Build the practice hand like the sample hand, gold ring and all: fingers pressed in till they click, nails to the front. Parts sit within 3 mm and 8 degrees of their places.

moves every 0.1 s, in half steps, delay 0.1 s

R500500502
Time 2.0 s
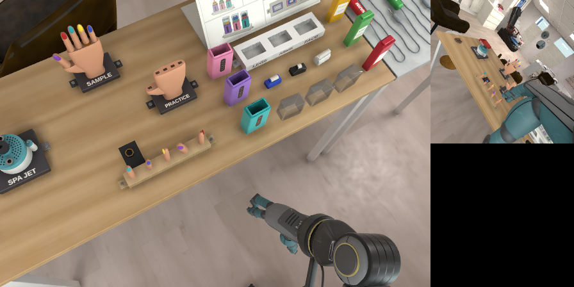C569 R530676280500600500431500572080t513490603i518589604m503590605e548651189

B502497500
B507490500
B514480500
B521469500
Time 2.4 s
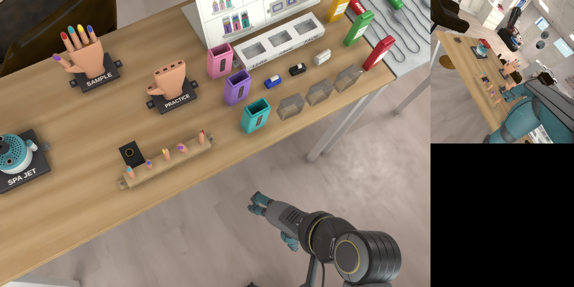C569 R530675282500600500431500572080t513490603i518589604m503590605e548651191

B527460500
B532453499
B536448499
B538444500
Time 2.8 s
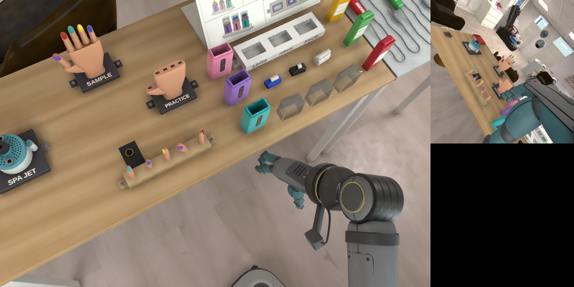C569 R535676303500600500431500572080t513490603i518589604m503590605e552651209

B539443500
B538443500
B537446499
B533451500
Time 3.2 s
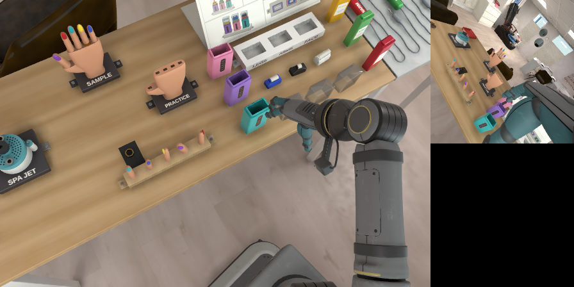C569 R540676330500600500431500572080t513490603i518589604m503590605e558651236

B529458500
B523466500
B517476499
B509486500
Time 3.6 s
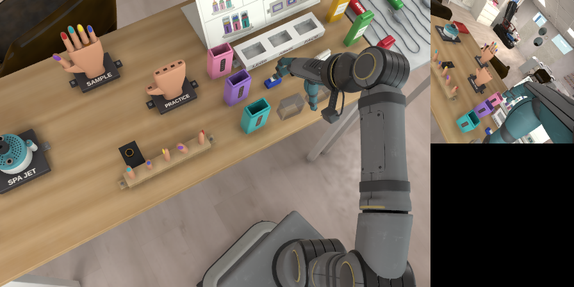C569 R545676350500600500431500572080t513490603i518589604m503590605e562651257

hold
hold
hold
hold
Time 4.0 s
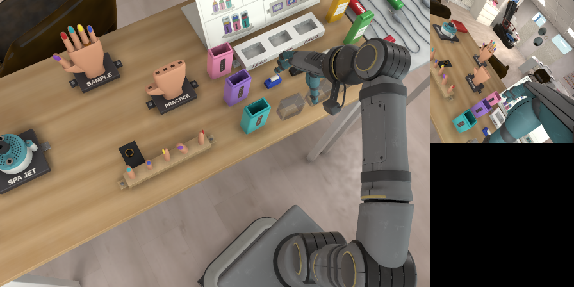C569 R545676352500600500431500572080t513490603i518589604m503590605e563651261

hold
hold
hold
R486518497491506507500t500505501i500495501m500495500
R474536494485512517500t500510501i500490501m500489500
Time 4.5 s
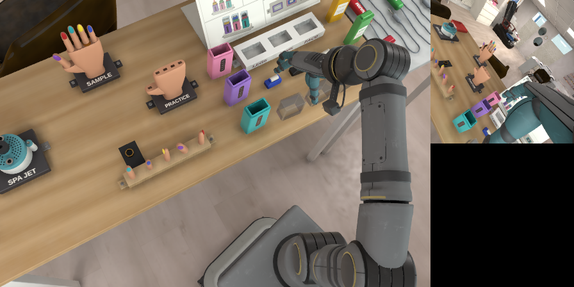C569 R545676352500600500431500572080t513490603i518589604m503589605e563651261

R468552494478516526500t500511501i500488501m500488500
R468558498473520532500t500512500i500488500m500488500
R472558502473522534500t500511500i500489500m500488500
R473556506473522536500t500511500i500489500m500488500
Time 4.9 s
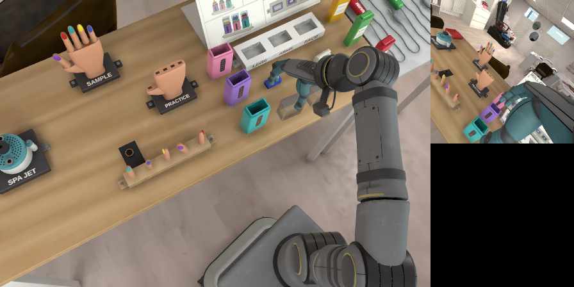C569 R540683351486598489437500578058t513503605i518574606m503575605e563651261

R475554508473522536500t500512500i500489500m500488500
R477554508475522538500t501513499i500493499m500497499
R479554508477524538500t500499500i500498500m500499500
R479554508477524538500t500501500i500498500m500497500
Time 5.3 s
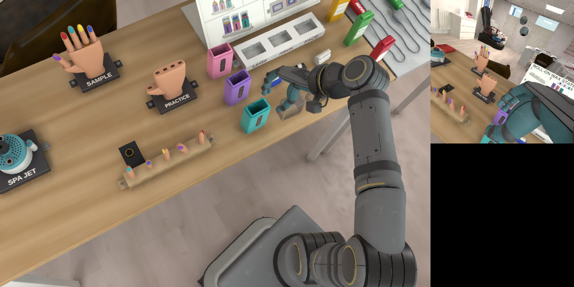C569 R535692352464591478447500585033t513517604i518562605m503564605e564651263

R477558508479522540500t500513497i500490498m500494499
R475560508479522540500t503532490i499479494m500489497
R471566508483522539500t500502500i500499500m500499500
R471568508485520537500t499489502i500509502
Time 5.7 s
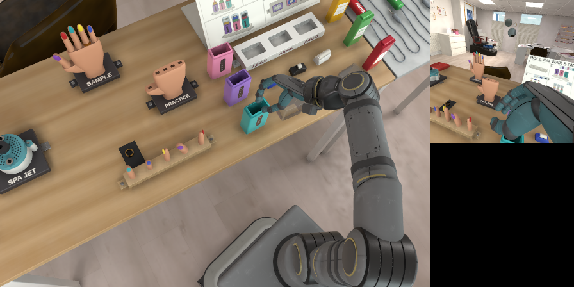C569 R531701352443577474458500591006t514534600i517549602m503557603e564651265

R477552506490514525500
Rt499491502m500502501
R496510502498504506500
hold
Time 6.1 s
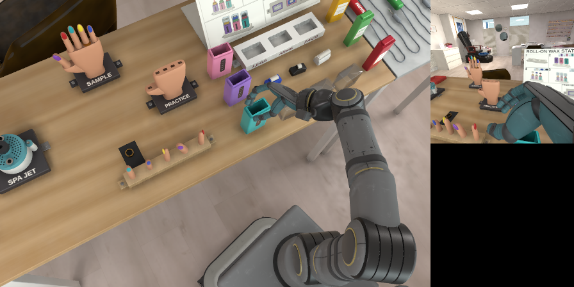C569 R527708353431567474465500594030t512518604i517561605m503561605e564651269

hold
hold
R480514498500496498500
R458528495500494496500
R433548491500488494500
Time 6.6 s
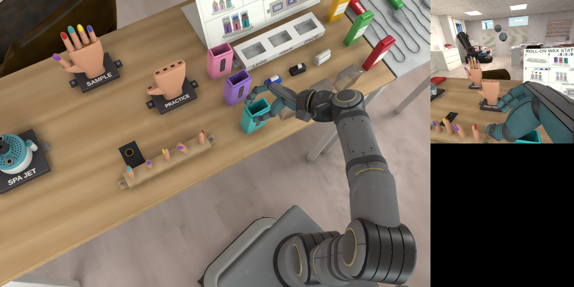C569 R527708353430567475466500594031t512517605i517561605m503561605e564651269

R417562490501484492500
R405574489501478490500
R398582490501474488500
R394584490503472488500
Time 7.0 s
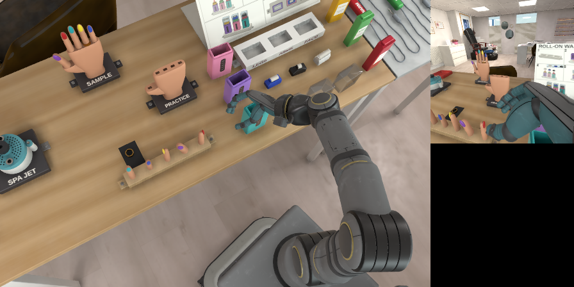C569 R515717351435569469458501591031t512518605i517561605m503561605e563651274

R394586490503472488500
R397586488503472488500
R403584487503476490500
R417576488503480492500
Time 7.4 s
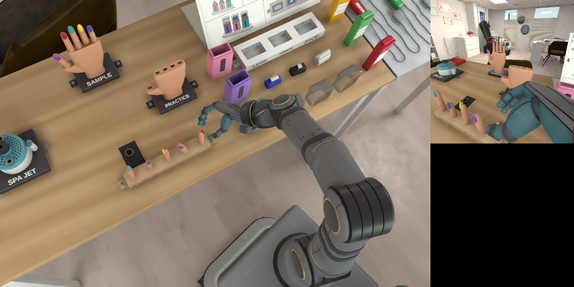C569 R499731349445574461445503583031t512518605i517561605m503561605e558652286

R433566489502486494500
R453554488
R469544490502496498500
R481534488500498500500
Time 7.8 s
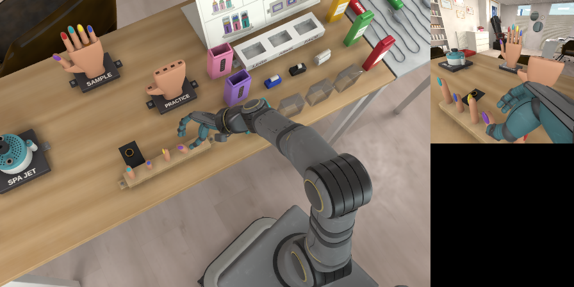C569 R487742347452576457437505578031t512518605i517561605m503561605e553655295

R487528491
R492518493
hold
hold
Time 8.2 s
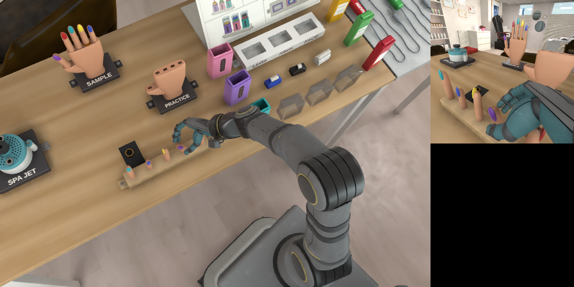C569 R485747346453576456436505577031t512518605i517561605m503561605e551657298

hold
hold
Rt500507500i500495500m500495500
hold
Rt500507500i500495500m500495500
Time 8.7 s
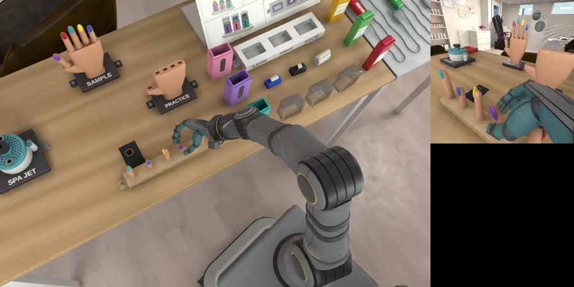C569 R485748345453576456437505577025t512520605i517559605m503559605e551657298

Rt500505500i500495500m500494500
Rt500505500i500495500m500495500
Rt500505500i500495500m500494500
Rt500503499i500499500m500499499
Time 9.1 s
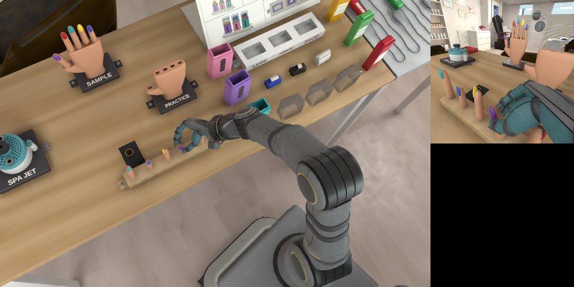C569 R485748345452576456437505577015t512525605i517554606m503553606e551657298

Rt501506498i500498499m500499499
R500494502
R500486502m500498499
R500474502t500504499
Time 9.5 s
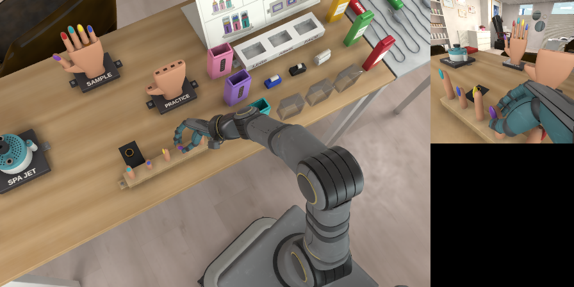C569 R485747345453576456437505577014t513527605i518554605m503553606e551657298

R500462502
R493454512
R482446527502500500500
R468442552
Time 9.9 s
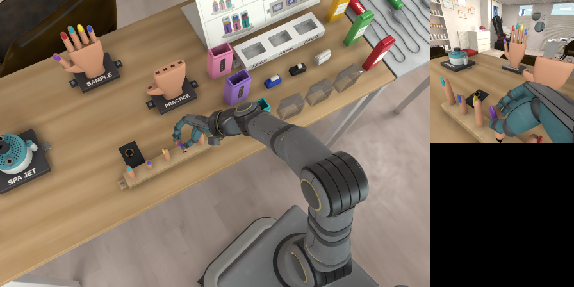C569 R484742346453576456437505577014t513526605i518554605m503553605e552656295

R452436577504500500500
R440436596
R432438607504500498500
R429444611504502498500
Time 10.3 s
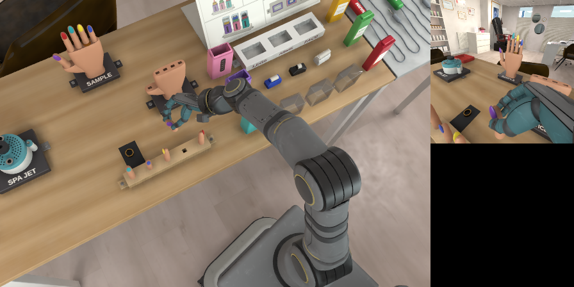C569 R477732358453577457436504577014t513526605i518554605m503553605e550657298

R431452609504502498500
R438462600
R447474584504500500500
R459486567
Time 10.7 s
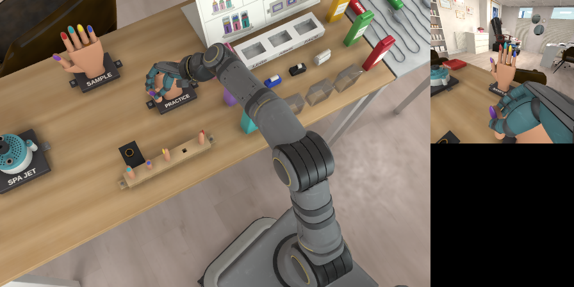C569 R466724375454578459437503577014t513526605i518554605m503553605e542665308

R468496552
R479502535
R488504521
hold
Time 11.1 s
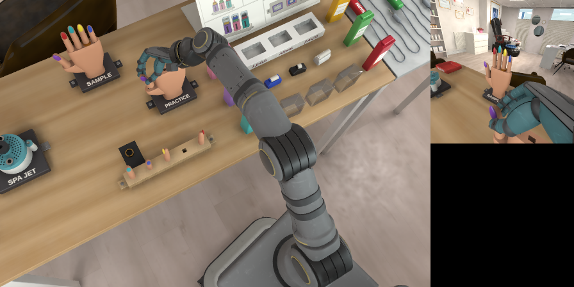C569 R461724383454579459436503577014t513526605i518554605m503553605e538673315

hold
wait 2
R502502500
R502504500
R500508500
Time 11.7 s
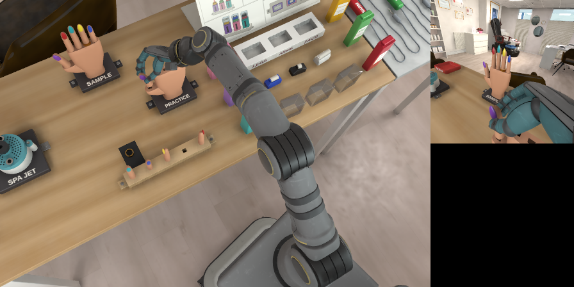C569 R461724383454579460436502577014t513526605i518554605m503553605e537674316

R500508500
R500508500
R500508500
R500508500
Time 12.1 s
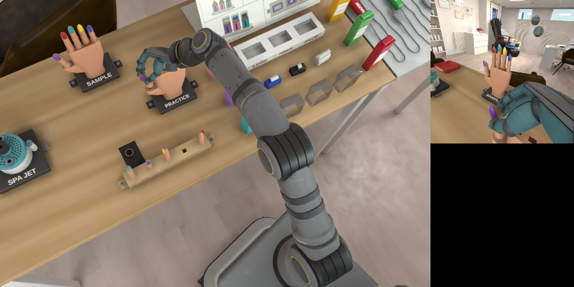C569 R461725383454579460436502577014t513526605i518554605m503553605e537674316

R500508500
R500508500
R502508500
R502510500
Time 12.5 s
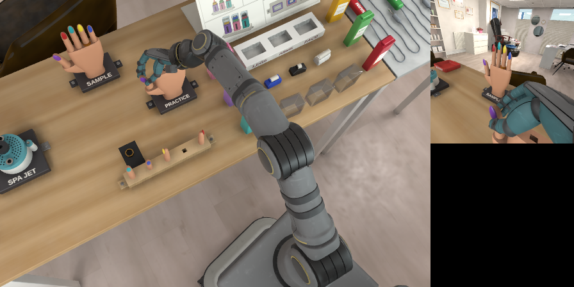C569 R461727383454579460437502577014t513526605i518554605m503553605e537674316

R500510500t499504498i500497499
R500510500
hold
hold
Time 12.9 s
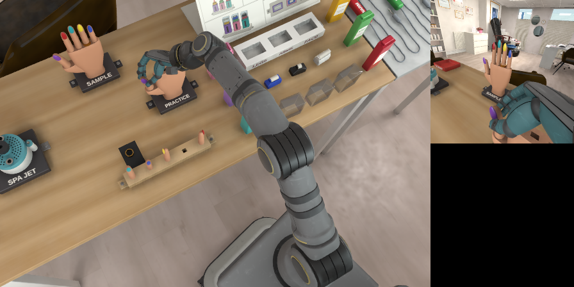C569 R461728383454579460436502577014t512526604i518553605m503553605e537675316

hold
hold
R502500500t501515496i500492498m500495498
R502504500t504528488i499483493m501490496
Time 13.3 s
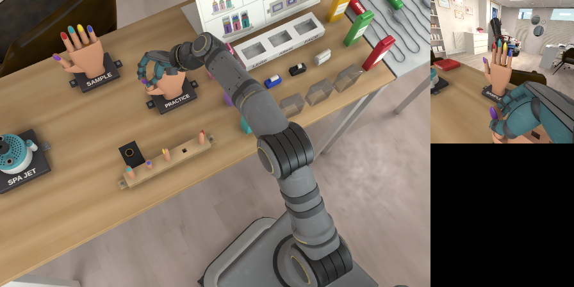C569 R461729383454579460436502577014t512526604i518553605m503553605e537675317

R504508500t506540477i499474487m501485493
R504512500500498500500i499473486m501484492
R506514500t506538477
R506518500
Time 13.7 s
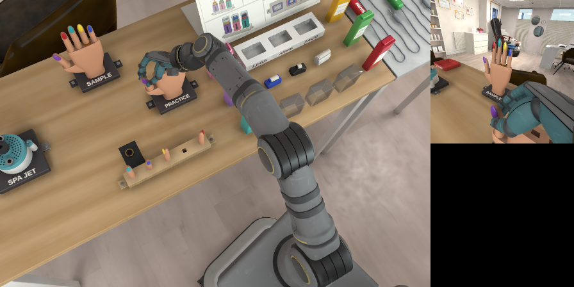C569 R461729383453579460436502577011t512529604i518553605m504553605e537675317

R506522502
R506524502
R506528502
R508532503t505538476
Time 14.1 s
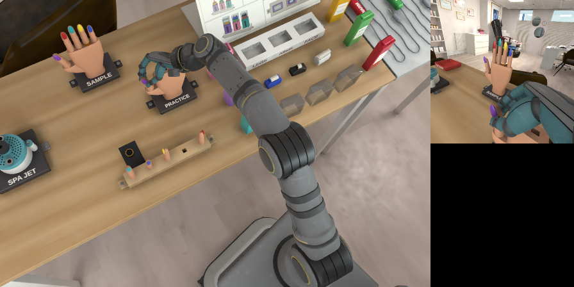C569 R461730383453579460436501577011t514529604i518553605m505553605e538675317

R510534503
R510536505
R500500504500500500500
hold
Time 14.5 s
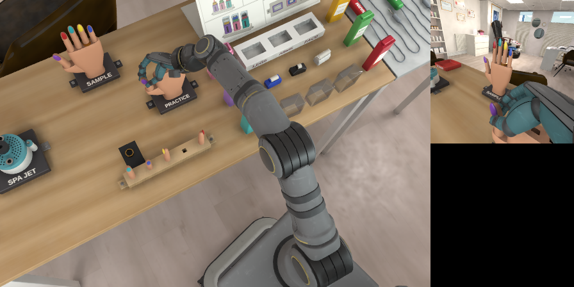C569 R461730383452578460435500576011t515530603i518554605m505554605e538675317

hold
hold
Rm499485493
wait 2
R502500504
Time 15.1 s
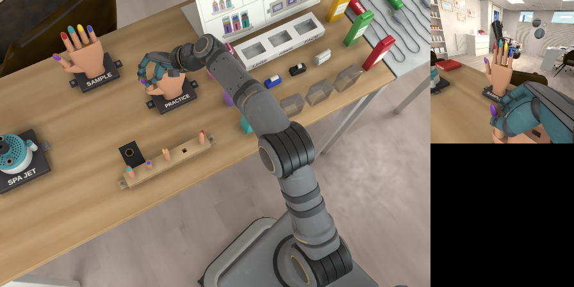C569 R461730383453579460435500576011t513530603i518553605m503553605e538675317

R502498502
hold
R502498502
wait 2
Rt503521491i499485495m501492497
R502500504t501500500i500499500m500499500
Rt500499500i500501500m500501500
Rt500499500i500501500m500502500
Rt500499500i500502500m500502500
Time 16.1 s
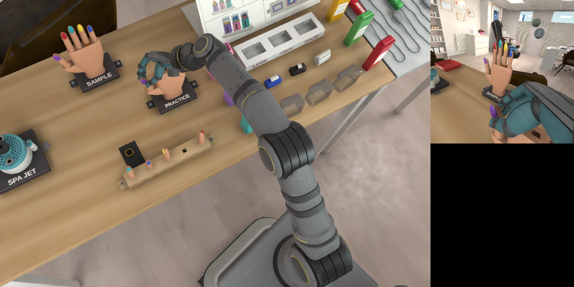C569 R461730383453579460435500576014t513527604i517555606m503554605e538675317

R502498500i500502500m500503500
R504492502t499493500i500506500m500505500
R508482507t499492500i500504500m500503500
R513472511t499494500i500501500
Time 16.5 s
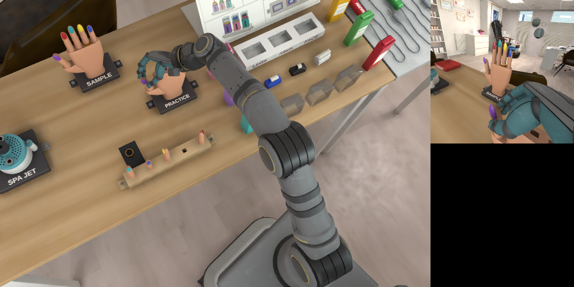C569 R461729384453579460436500577023t513523604i517559606m503558605e538675317

R521462512498502502500t500498500
R536456505496506504500
R555452494496510506500
R577468470493516510500
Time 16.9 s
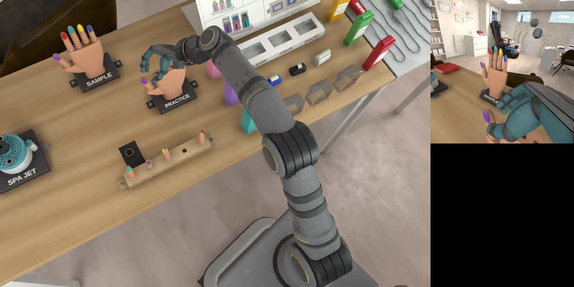C569 R465723385451578460437500578027t513519604i517559606m503559605e539674317

R592488445491520513500
R598516423489524517500
R597536411487526519500
R592554405487528519500
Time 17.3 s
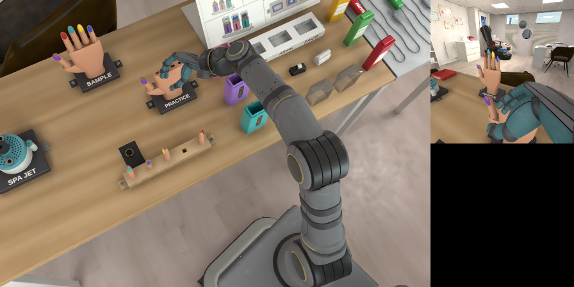C569 R478721377441572463446499584027t513519604i517559606m503559605e548663308

R586564404488528519500
R577572406489526517500
R571576411491524515500
R556574426493518513500
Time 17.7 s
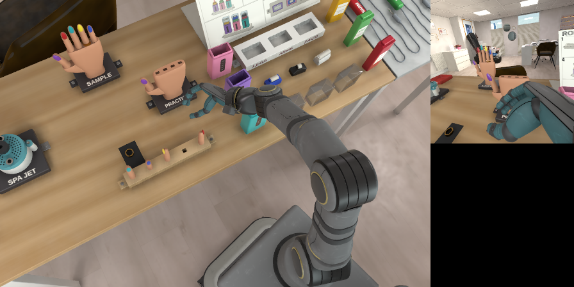C569 R491731362428562469460500591027t513519604i517559606m503559605e556656297

R540568445495514510500
R525562468
R511554485
R504544494
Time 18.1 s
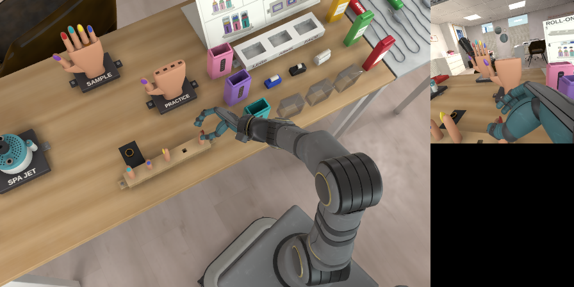C569 R498742354423557473467500594027t513519604i517559606m503559605e557655296

R500534500
R500522500
hold
hold
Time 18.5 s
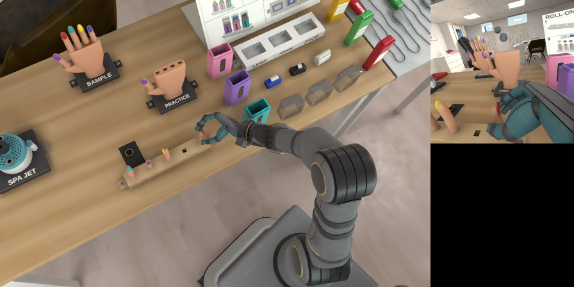C569 R498747353423557473467500594027t513519604i517559606m503559605e557657300

hold
hold
Re488500499
R500500502e476500496
Re462500493
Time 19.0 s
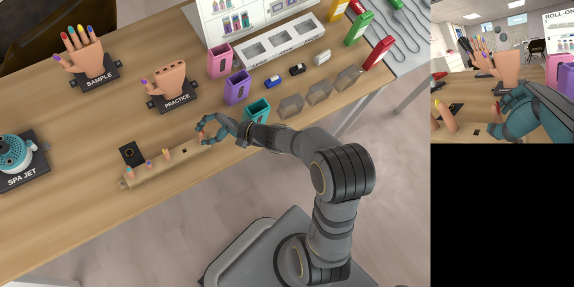C569 R498747353423558473467500594027t513519604i517559606m503559605e556657301

Re457502491
Re453504488
Re453506486
Re449508486
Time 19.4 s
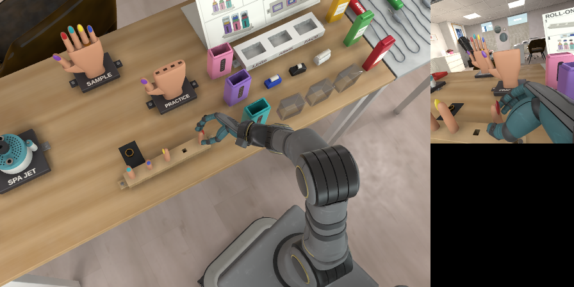C569 R498747353423557473467500594027t513519604i517559606m503559605e550657299

Re447510486
Re441512483
Re437516483
Re431522481
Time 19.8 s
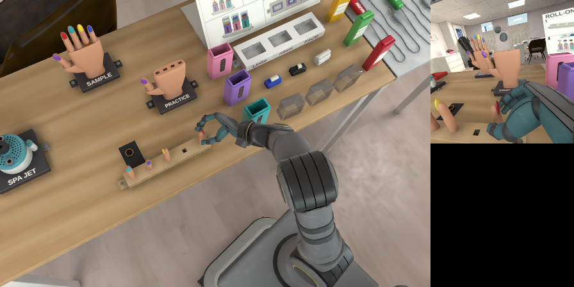C569 R498747353423557473467500594027t513519604i517559606m503559605e542659297

Re423528478
Re418538476
Re412548473
Re408558471
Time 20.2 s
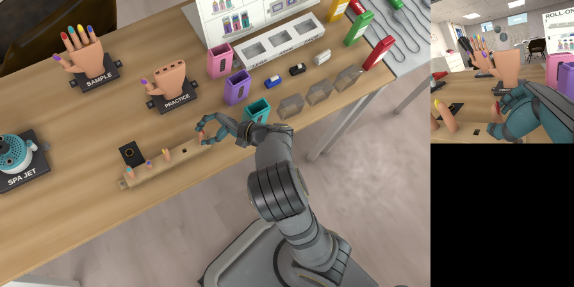C569 R498747353423557473467500594027t513519604i517559606m503559605e530663294

Re404570469
Re406582469
R500498502e410594469
Re418604470
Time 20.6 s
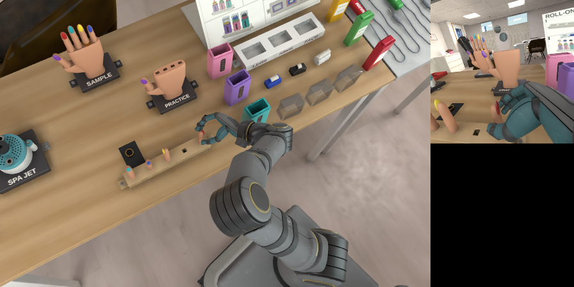C569 R498747353423558473467500594027t513519604i517559606m503559605e516673289

Rt500504500i500495500m500496500e432598473
R502498498t500505500i500494500m500495500
Ri500494500m500495500
Rt500504500i500494500m500495500
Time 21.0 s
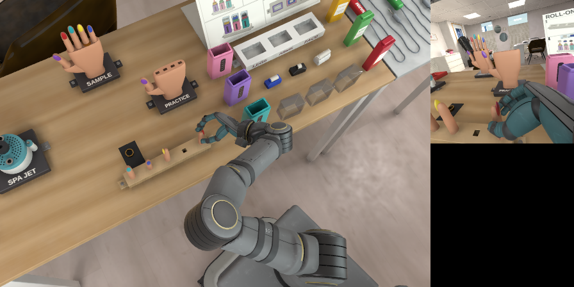C569 R498747353423558473467500594019t513523604i517554606m503555605e504688285

Rt500503500i500494500m500495500
Rt500503500i500494499m500495500
Rt500499500i500498499m500495500
Rm500497500
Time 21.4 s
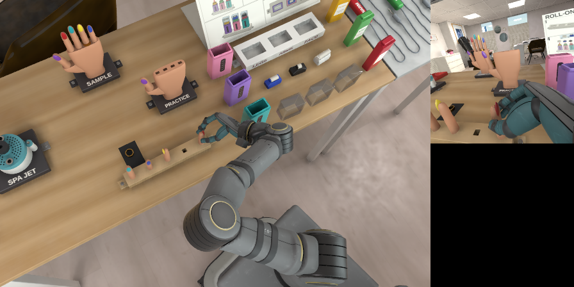C569 R498747353423557473467500594012t513525605i517549606m503550605e504689284

R500498502t500505499i500497499m500500499
R500488502
R500478502e501496490
R500464502500502500500t500504499e501490482
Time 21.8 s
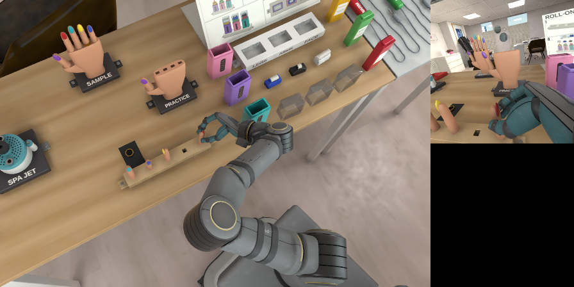C569 R498746353423557473467500594012t513525604i518549605m503550605e504688284

R498454504500508500500e502484468
R489444513500522500500e504478446
R480442523500536500500e504478424
R472444528500544500500e505484410
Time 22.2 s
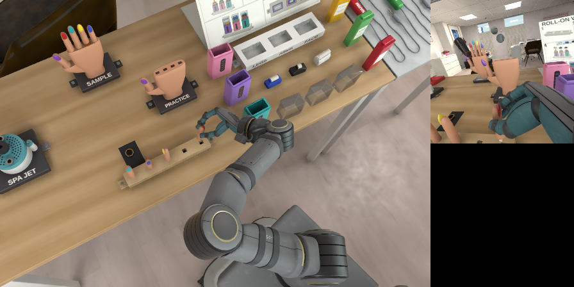C569 R497739354422558477473500596012t512525604i518549605m503550605e504686280

R470448530502548500500e505494406
R470452530502550500500
R470456530500552500500
R470460528500552500500
